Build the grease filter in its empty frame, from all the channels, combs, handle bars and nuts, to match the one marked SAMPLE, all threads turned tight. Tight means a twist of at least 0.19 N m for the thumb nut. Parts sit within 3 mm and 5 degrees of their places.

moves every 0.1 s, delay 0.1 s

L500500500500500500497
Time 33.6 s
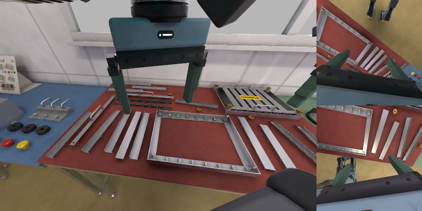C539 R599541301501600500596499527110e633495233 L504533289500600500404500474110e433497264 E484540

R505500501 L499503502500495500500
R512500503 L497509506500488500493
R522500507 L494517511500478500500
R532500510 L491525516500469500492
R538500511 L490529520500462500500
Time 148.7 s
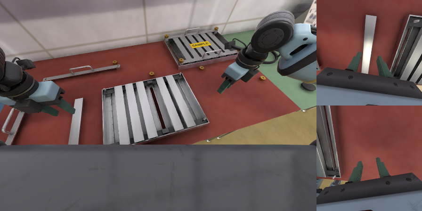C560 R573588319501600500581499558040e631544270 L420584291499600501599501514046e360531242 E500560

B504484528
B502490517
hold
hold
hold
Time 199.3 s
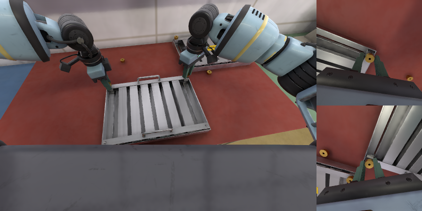C560 R538591344502600501427502432023e597545295 L448592329500600501467500595029e389517281 E500560

hold
hold
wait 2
R500500500500524500500e500497500 L500500499500523500500e501499500
R500500500500547500500 L500500499500546500500
R500500500499555499500 L500500499500555500500
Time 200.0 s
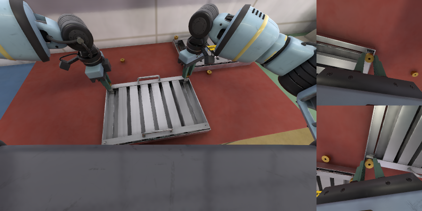C560 R538591343502600501413502451023e597545295 L448593329501600501490499599024e389516281 E500560

R500500500499555499500 L500500499500556500500
R500500500499555500500 L500500499500556500500e499503500
R501500500499555500500e499500501 L500500499500556500500
R501500500499556499500 L501500500500555500500
R501500500499556499500 L501500500500555500500
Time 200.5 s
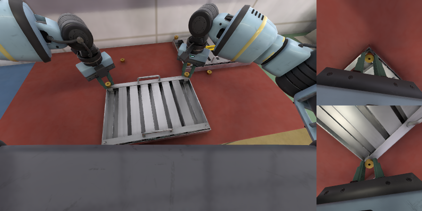C560 R538591343501600499413501549023e597546295 L448592329501600500580500560024e389519281 E500560

R501500500498555499500 L501500500501556499500
R501500499498555499500e500501500 L501500500500556499500e498504500
R501500499498556499500 L501500500500555500500
R502500499498556499500 L501500500500555499500
R501500499498555500500 L501500500500555499500e499503500
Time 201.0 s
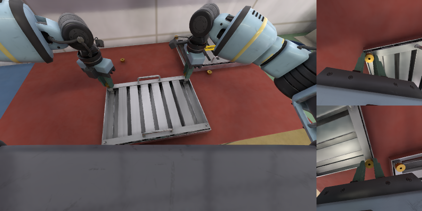C560 R538591344499600499498501600023e597547295 L448592329500600499592500462024e388522282 E500560

R501500498498555500500 L501500500501555499500
R501500498497556500500 L501500500500556499500
R501500498497556500500e501502499 L501500499500556499500
R501500498497555500500 L502500499500555499500
R501500498498555500500 L502500499500555500500e501502501
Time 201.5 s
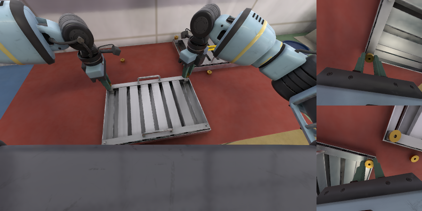C560 R538592344499600501585501553023e597550294 L447593329500600499514500401024e387524282 E500560

R501500498498555500500 L502500499500556499500
R500500498498555501500 L502500499500556499500
R500500498498555501500 L502500499500555499500e499503501
R500500498499555500500 L502500499500555500500
R500500498499555500500e500503500 L501500499500556500500
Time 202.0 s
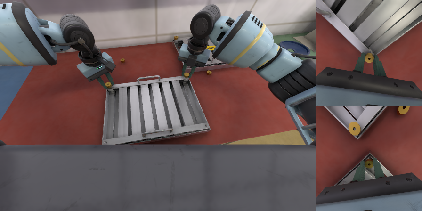C560 R538592344499600502589502454023e597553294 L447593329499600500422499437024e387527282 E500560

R500500498499555500500 L501500499499556499500e499502500
R500500498499556500500 L501500499499555499500
R500500498498556500500 L501500499500555500500
R499500499498555500500 L501500499500555500500
R499500499499551500510 L501500499500552499510e499500500
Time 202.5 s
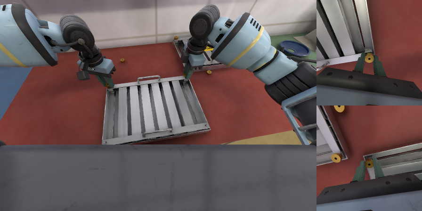C560 R538592344501600502505502400023e596555294 L448593329499600501406499535024e387528282 E500560

R499500499500532500508e498502501 L501500499500533500508
R500500500500512500500 L501500499500512500500
hold
R500502500499496500500 L499501500500496500500
R499500500500477500500 L499500500500476500500
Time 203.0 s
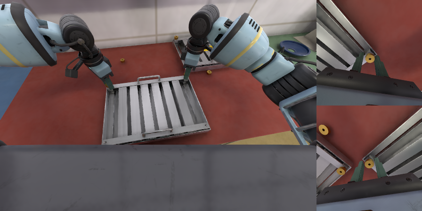C560 R538592344501600502467502406031e595556294 L448593329500600501427499568032e387527282 E500560

R499499500501456501500 L500500500500456500500
R500499500501446501500e505493500 L500500500500447500500
R500500500501445500500 L500500500500445500500
R500500500501445500500 L500500500499444500500e501496500
R500500500500445500500 L500500500500444500500
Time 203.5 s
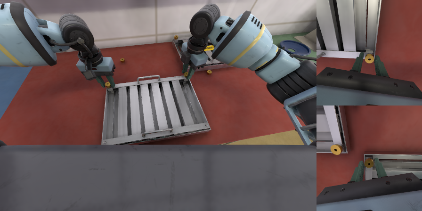C560 R538591344500600502549502413031e596553294 L448593329499600500400499490032e387527282 E500560

R500500500500445500500 L500500500500445500500
R500501499501445501500e502495500 L500500499500445500500e500497500
R500500499501444501500 L500500500500444500500
R500499500501444500500 L500500500500445500500
R500500500501445500500 L500501500500445500500e500496499
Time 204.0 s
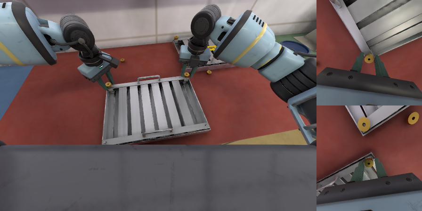C560 R538592344498600501600502498031e597552294 L448593329499600500458499409032e387526282 E500560

R500500500501445500500e501493501 L500500500500444500500
R500500499501445500500 L500499500500444500500
R500499500501444501500 L500499500500445500500
R500501500500444500500 L500501500500445500500
R500500500501445500500 L500500500500445500500e500496499
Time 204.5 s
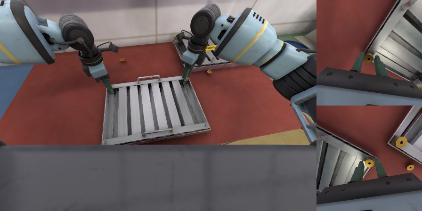C560 R538592343498600499553502585031e597549295 L448593329500600499556499417032e387524282 E500560

R500500500501445500500 L500500500500445500500
R500500499501445500500e500494501 L500499500500445500500e501494500
R500500500501445501500 L500500500500444500500
R501499500501445501500 L500500500500444500500
R501500500501444500500 L500500500500445500500e502494500
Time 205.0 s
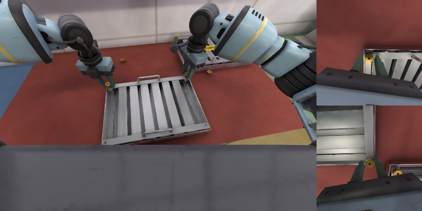C560 R538591343500600498455501589031e597547295 L448592329501600500600499506032e388521282 E500560

R500500500501444500500 L500500500500445500500
R500500501501445500500e500495500 L501500500499445500500
R500501501501445500500 L500501500499445500500
R500500500501445501500 L500499501500445500500
R500500500501444501500 L500500500500444500500e503493500
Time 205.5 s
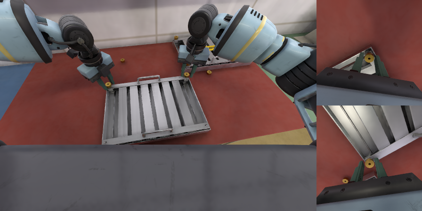C560 R538592344502600500400502506031e597546295 L448593329501600500546499589032e388519282 E500560

R500500500501445500500e502495500 L500500500500444500500
R500500500501449500500 L500500500500449500500
R500499500500467500500 L500500499499468500500
L500500500499488500500
hold
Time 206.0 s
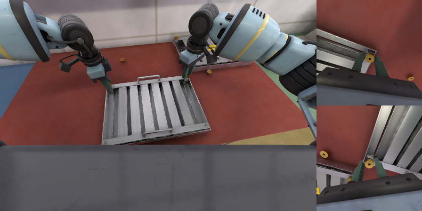C560 R538591343502600501426502432031e597544295 L448592329500600501468500595032e389516281 E500560

R500500500500500500484 L500500500500500500484
hold
hold
hold
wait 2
R500500500500523500500 L500500499500523500500
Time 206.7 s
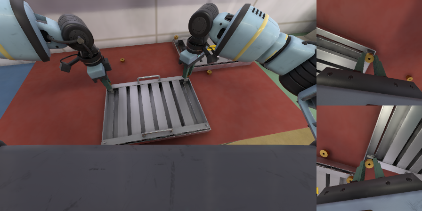C560 R538591343502600501427502432024e597544295 L448593329500600501467499594024e390516281 E500560

R500500500500546500500 L500500499500547500500e499502500
R500500500499555500500 L500500499500555500500
R500500500499555500500 L500500499500555500500
R500500500499556499500e499501500 L500500499500556500500
R501500500499556499500 L500500500500556500500
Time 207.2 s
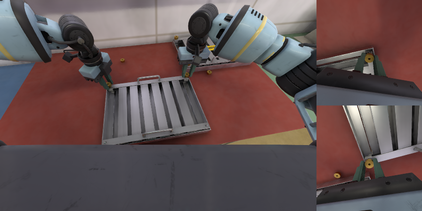C560 R538591343502600500400502500024e597546295 L448593329500600500540500592024e389518282 E500560

R501500500499555499500 L500500500500555499500
R501500500499555499500 L500500500501555499500e498502499
R501500500499556499500 L500500500501556500500
R501500499498556499500e500501500 L501500500501556500500
R501500499498555499500 L501500500500555499500
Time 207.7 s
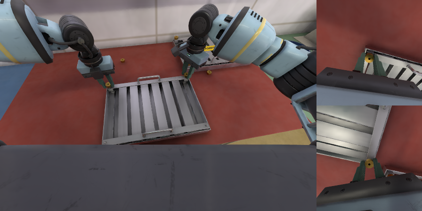C560 R538592344500600499458501591024e597548295 L448593329500600500600500502024e388522282 E500560

R501500499498555500500 L501500500500555499500
R501500499498555500500 L501500500500555499500e499504500
R501500498498555500500e502501499 L501500500500556499500
R501500498498556500500 L501500500500556499500
R501500498497556500500 L502500500500555499500
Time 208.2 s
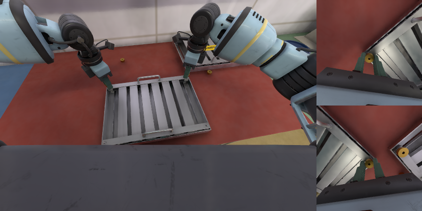C560 R538591344499600500547500588024e597549295 L447593328500600499561500421024e388523282 E500560

R501500498497555500500 L502500500500555499500e499504500
R501500498498555500500 L502500499500556499500
R500501498498555500500 L502500499500556499500
R500501498498555501500e500504500 L502500499500555499500e500502500
R500500498499555501500 L502500499500555499500
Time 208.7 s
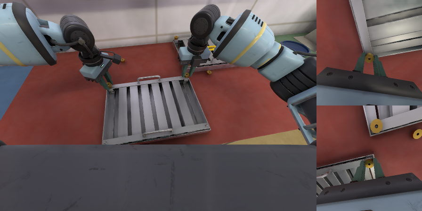C560 R538592344499600501600501504024e597551294 L447593329499600500463500407024e387526282 E500560

R500500498499555500500 L502500499500556500500
R500501498499555500500 L502500499500556500500e500503501
R500501498499555500500 L501500499500556499500
R500501498499555500500e499503500 L501500498499555500500
R500501499499555500500 L501500498499555500500e499500500
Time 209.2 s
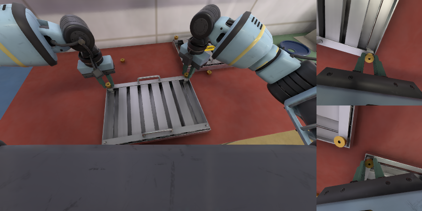C560 R538592344500600503554502416024e597554294 L447593329499600501401499484024e387527282 E500560

R500501499499555500500 L501500498500556500500
R500501499499552500510 L501500499500552500510
R500500499499533500508 L501500499499533500507
L500500499
R499500500
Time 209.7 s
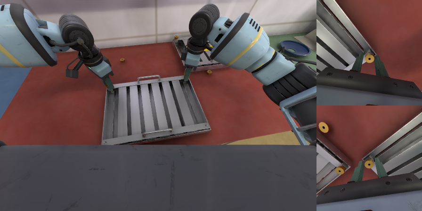C560 R538591343501600502469502405032e595556294 L448593329500600501426500567031e386528282 E500560

R499500500500496500500 L500500500500496500500
R500500500500477500500 L500500500500477500500
R500500500501457501500e504493500 L500500500500456500500e501495500
R500500500501447501500 L500500500500446500500
R500500500501445501500 L500499500500445500500
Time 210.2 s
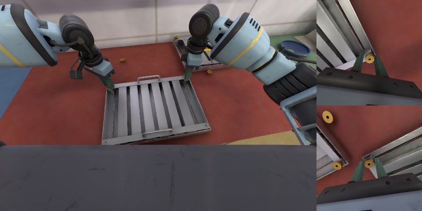C560 R538592344501600502500502400031e596555294 L448593329500600500409500540031e387528282 E500560

R500500500501444500500 L500500500500445500500e501497500
R500499500501444500500 L500500500500445500500
R500500500501445500500e502493500 L500500500500445500500
R500501500501445500500 L500500500500444500500
R500500500500445500500 L500500500500444500500
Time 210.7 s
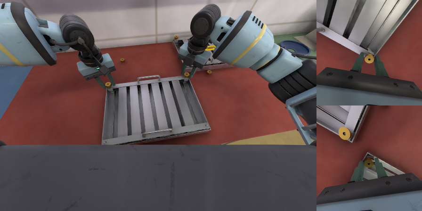C560 R538592344499600502586502449031e597552294 L448593329500600500418500443031e387526282 E500560

R499500500500445500500 L500501500499445500500e501497500
R499499500501444501500e501495501 L500500500499445500500
R500500499501444501500 L500499500500444500500
R500499499501445501500 L500499500500444500500
R500501500501445500500 L500501500500445500500e500495499
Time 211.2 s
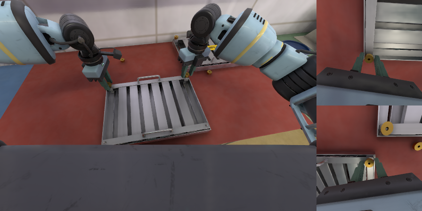C560 R538591343498600500588502548031e598550294 L448593329500600499508499400031e387524282 E500560

R500500500501445500500 L500500500500445500500
R500500500501445500500 L500500500500445500500
R501500500501444500500e500495501 L500501500499445500500
R500500500501444500500 L500500500500445501500e502494500
R500500500501445500500 L500499500500444501500
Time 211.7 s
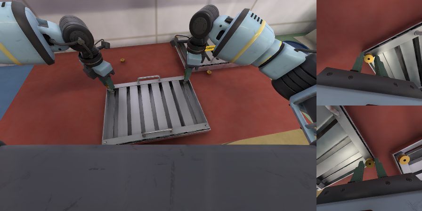C560 R538592343500600498493502600031e597548295 L448593329501600499594499465031e388522282 E500560

R500500500501445501500 L500499500500444500500
R501499500501445501500e501494500 L500500500500445500500e501495499
R501500500501445500500 L500501500500445500500
R500500500501445500500 L500500500500445500500
R500501500501444500500 L500500500499445500500e502494500
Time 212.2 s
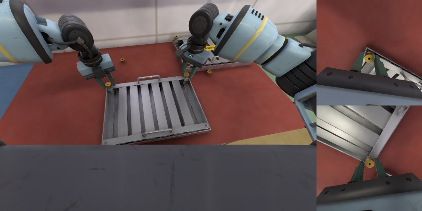C560 R538591343501600499416502555031e597546295 L448593329501600501584499555031e388520282 E500560

R500500501501444501500 L500500500499445500500
R500500501501445501500 L500500500500444500500
R500501500501445500500e502496500 L500501500500444500500e503494500
R500500500501448500500 L500499500500448500500
R500499500500468500500 L500499500500468500500
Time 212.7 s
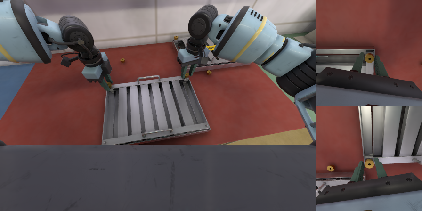C560 R538592344502600501410502456031e597545295 L448593329501600501496499600031e389518281 E500560

R500499500500488500500 L500500500500489500500
hold
R500500500500500500484 L500500500499500500485
hold
hold
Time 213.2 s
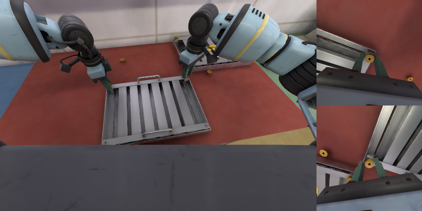C560 R538591344502600501427502432025e597544295 L448593329500600501467500595026e390516281 E500560

hold
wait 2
R500501500500523500500 L500500499500523500500
R500501500499546500500 L501500499500546500500
R500501500499555500500e499501500 L501500499500555500500e498504500
R500501500499556500500 L501500499501556500500
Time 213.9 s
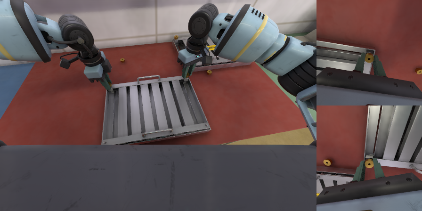C560 R538591343502600500409502459024e597545295 L448593329500600500499500600023e389518282 E500560

R500501500499556500500 L501500499500556499500
R501501500499556500500 L500500499500556499500e499503500
R501501500499556499500 L501500500500556500500
R501501500499555499500e500501500 L501500500500556500500
R501501499498555499500 L501500500500556499500
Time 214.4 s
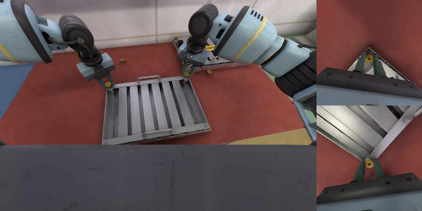C560 R538592344501600499425501566024e597547295 L448593329500600500590500543023e388521282 E500560

R501501499498555499500 L501500500500556499500
R501500499498556499500 L501500500500556499500e499503500
R501500499498556499500 L501500500501556499500
R501501499498555500500 L501500500500555499500
R501501499498555500500e502501499 L501500500500555499500
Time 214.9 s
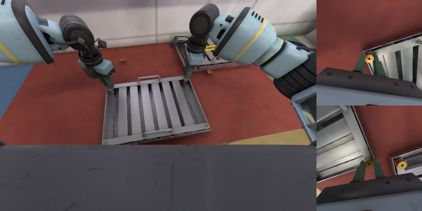C560 R538592344499600499508501600024e597548295 L448593329500600499588500452023e388522282 E500560

R501501498497555500500 L501500500500556499500
R501500498497555500500 L501500500500556499500e500502500
R501500498498556500500 L501500499500555499500
R501500498498556500500 L501500499500555499500
R500500498498555500500e499502499 L501500499500555499500e500503500
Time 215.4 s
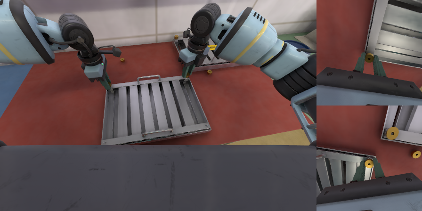C560 R538591344498600501590501544024e598549294 L447592328499600500504500400023e387524282 E500560

R500500498498555501500 L501500499500555500500
R500500498498555501500 L502500499500556500500
R500500498499555500500 L501500499500556500500
R500500498499555500500e499503500 L501500499499555500500e500502500
R500500499499555500500 L501500499499555500500
